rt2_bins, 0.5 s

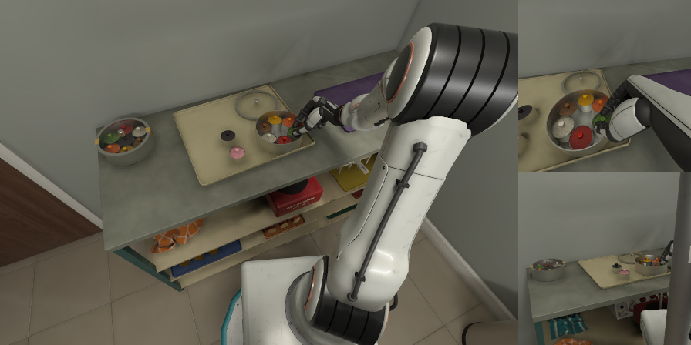R 650 -39 65, 9 57 -82, 99 -17 -1, 5, tips 22 47 176, 23 85 178, 9 61 105, -14 57 94, -30 56 85. Camera 13 150 716, 57 -4 -82, -8 -100 0

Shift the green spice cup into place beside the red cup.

0 128 128 128 128 128 128 255 129 137 126 130 119 125 128 128 121 128 128 122 128 129 123
